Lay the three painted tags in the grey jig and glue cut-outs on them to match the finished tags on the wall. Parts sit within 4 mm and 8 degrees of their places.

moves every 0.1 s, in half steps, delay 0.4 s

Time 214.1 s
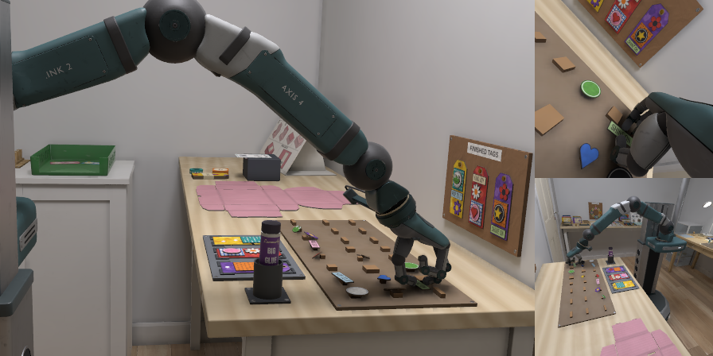C510 R564580489500600498598500521004t517533607i518559608m507544567e463480466

hold
hold
hold
B504500500
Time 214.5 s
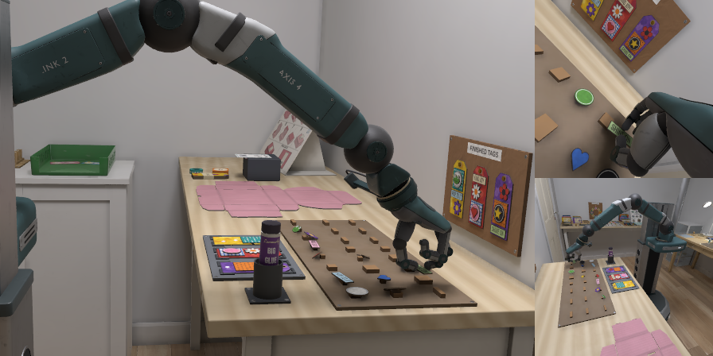C510 R564574489500600498598500521004t517533607i518559608m507544566e461476466

B515500500
B530500500
B543500500
B552500500
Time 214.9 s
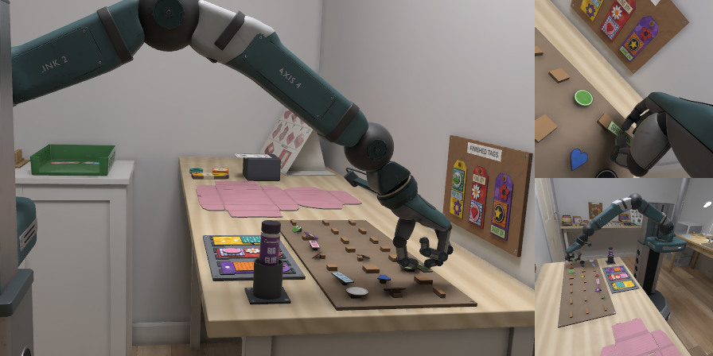C510 R564573489500600498598500521004t517533607i518559608m507544566e461476466

B556500500
B555500500
B549500500
B539500500
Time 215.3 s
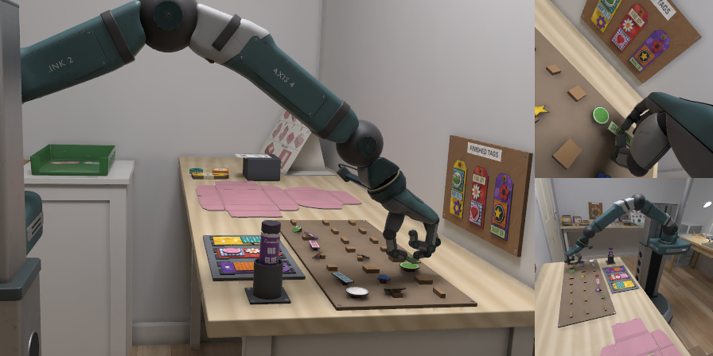C510 R562573503500600498598500521004t517533607i518559608m507544566e459476478

B525500500
hold
hold
R498500495 B500500500
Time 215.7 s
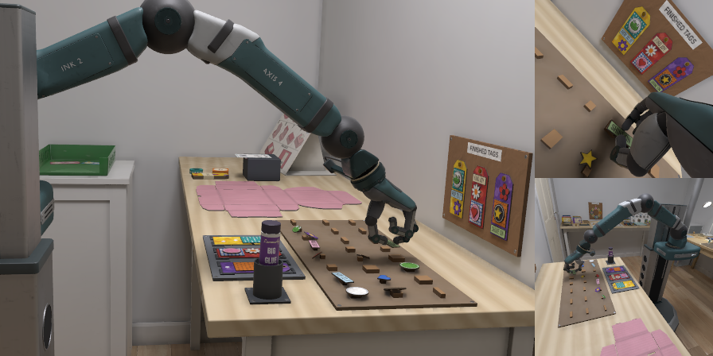C510 R558573526500600498598500521004t517533607i518559608m507544566e455476501

R481500495
R459500491
R434498477500502500500
R414500468
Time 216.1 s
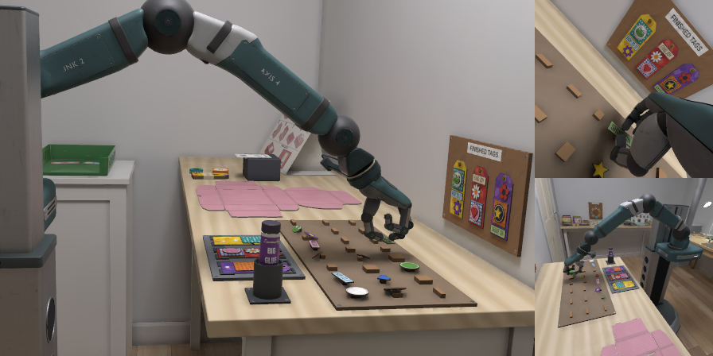C510 R557573529500600498598500521004t517533607i518559608m507544566e454476507

R401500467500504500500
R396500465
R394502464499504502500
R394502464
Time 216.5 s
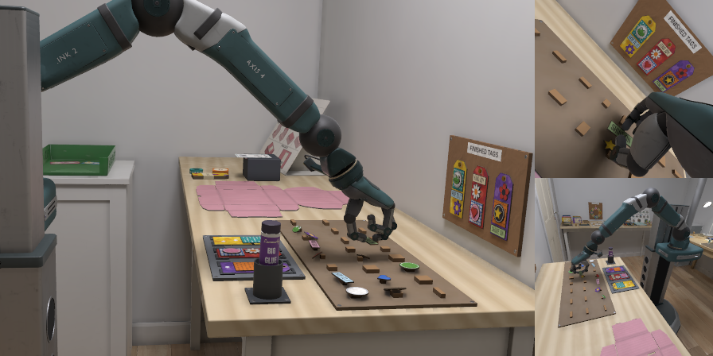C510 R547573526501600498598500520004t517533607i518559608m507544566e450469506

R396500465499504502500
R396500463499506502500
R395502462499506502500
R396502465499506502500
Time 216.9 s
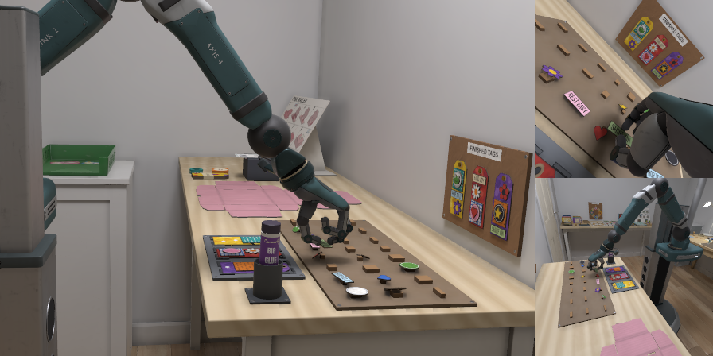C510 R524573519501600498598499518004t517533607i518559608m507544566e439456503

R401502467499506502500
R413502469499506502500
R436508476
R463514486499502502500
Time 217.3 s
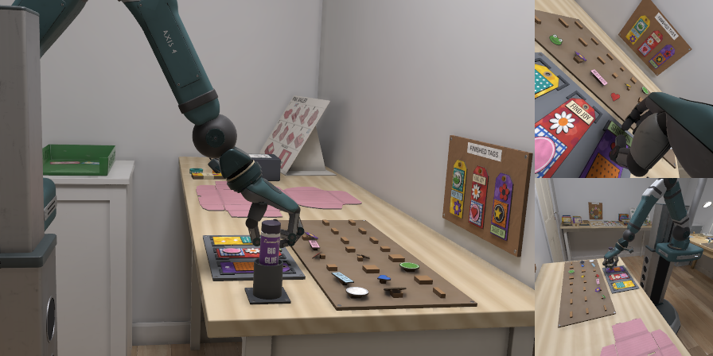C510 R501573511501600498599499514004t517533607i518559608m507544566e428447499

R483512494
hold
R499500497
hold
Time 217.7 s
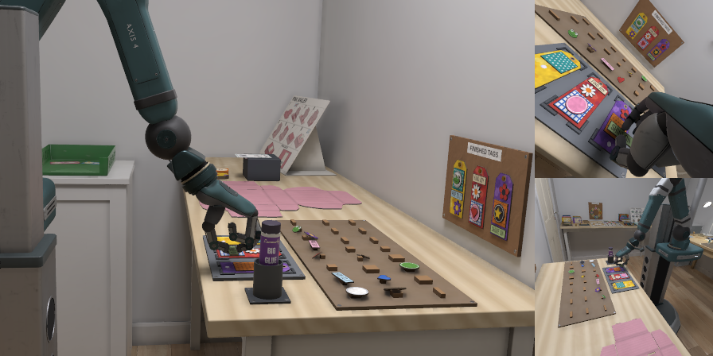C510 R484575505501600498599499511004t517533607i518559608m507544566e419442497

R500502500
R503510499
R503516499
R503518499
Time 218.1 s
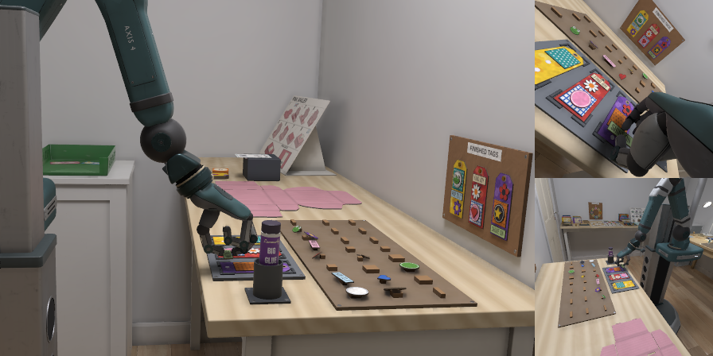C510 R483576504500600498599500510004t517533607i518559608m507544566e420442497

R501516498
R500512500
R500508500t500502499i500498499
R500506500t500501500i500499500
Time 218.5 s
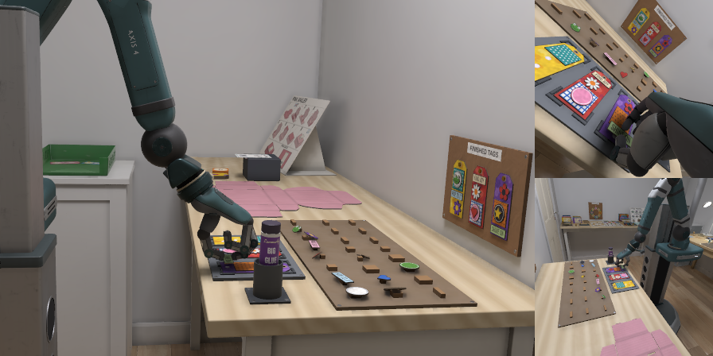C510 R483578504500600498599500510004t517533607i518559608m507544566e422443497

Rt500499500i500501500
Rt500496500i500503500
Rt500494500i499506500
Rt500496500m500500503
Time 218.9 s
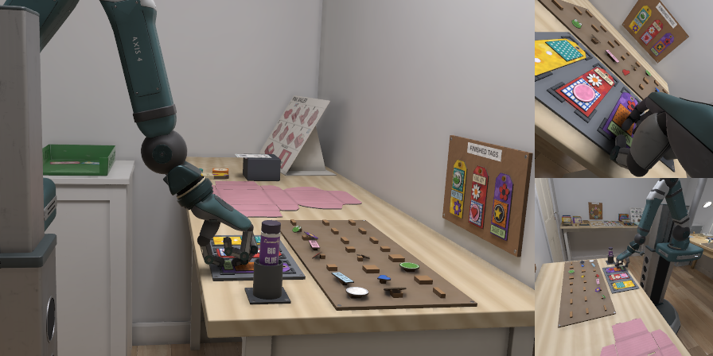C510 R483581504500600498599500510004t517533607i518559608m507544566e425445497

Rt500499500i499504500m500500505
hold
Ri500502500
hold
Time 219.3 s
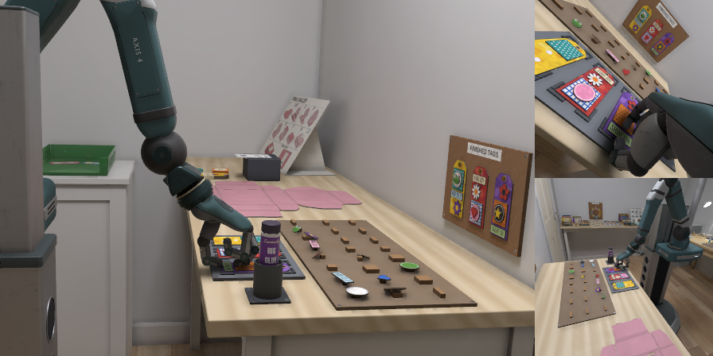C510 R483581504500600498599500510010t517528607i518563608m507543567e425445497

hold
R500498500i500499500
R500492500i500499500
R500482500t499494500i499505500m500500501
R504470506500498500500t499491501i499508500m500500502
R511462515500496500500
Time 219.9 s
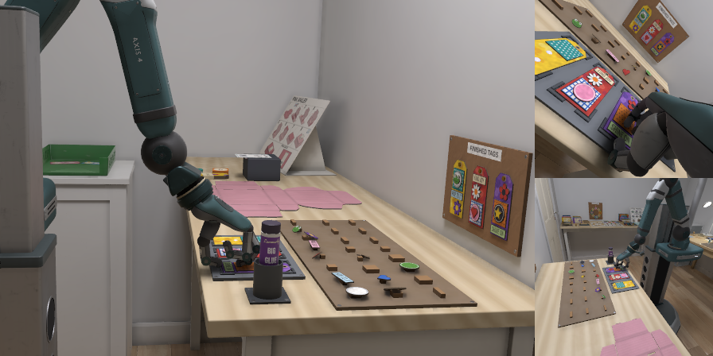C510 R483581504500600498599500510012t518528607i517567608m507543571e425445497

R527468536501492498500t500496499m500500502
R544482559501486498500t500499499
R555494576501484496500
R559500582501484496500
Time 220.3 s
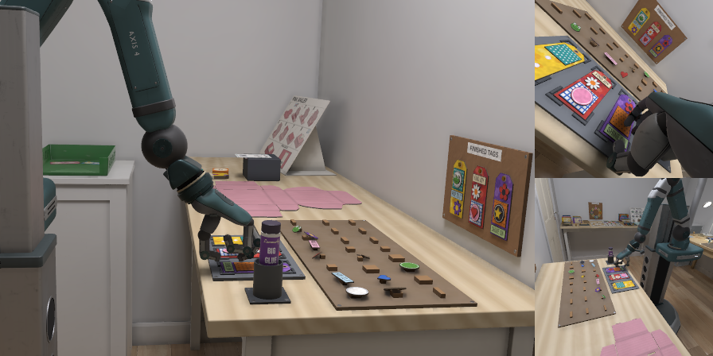C510 R484577505500600498599500511019t517523607i517571608m507543572e421443497

R560502585503486497500
R559502586503486497500
R559502586504486495500
R560500585504488495500
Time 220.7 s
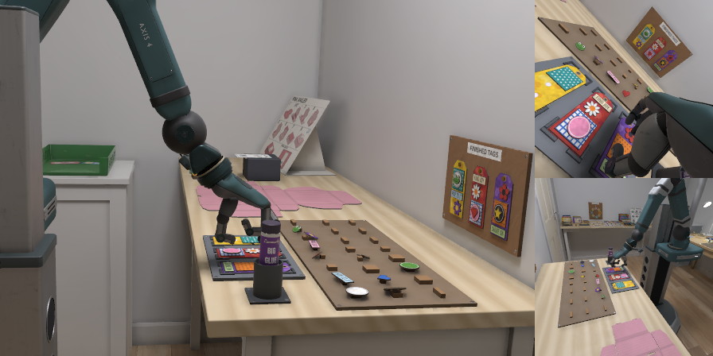C510 R492572516502600498598499519024t517519606i516574608m507543574e421443500

R558500584503490497500
R558502584503490497500
R557502581504490495500
R552500573504492495500
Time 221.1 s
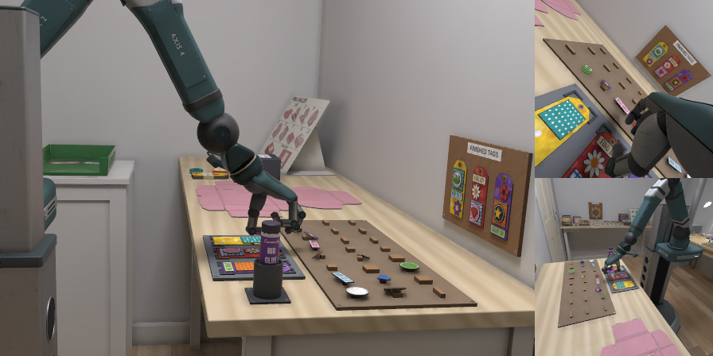C510 R506573534504600500595496530024t517519607i516574608m507543574e429449508

R539500555503494497500
R526500540
R513500522501498498500
hold
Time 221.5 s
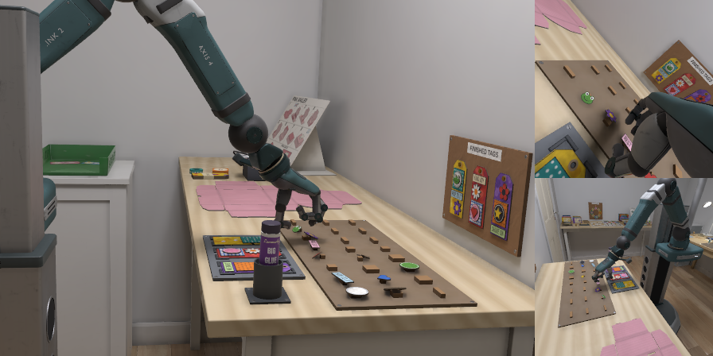C510 R519573552506600502593494537024t517519607i516574608m507543574e436456515

hold
hold
R500514500
R499526502
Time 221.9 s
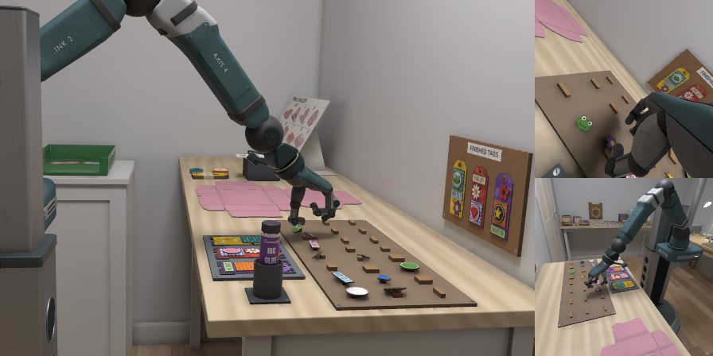C510 R525573561507600503591492540024t517519607i516574608m507543574e439461519

R499524502
R500516500
R498512499
R500510500
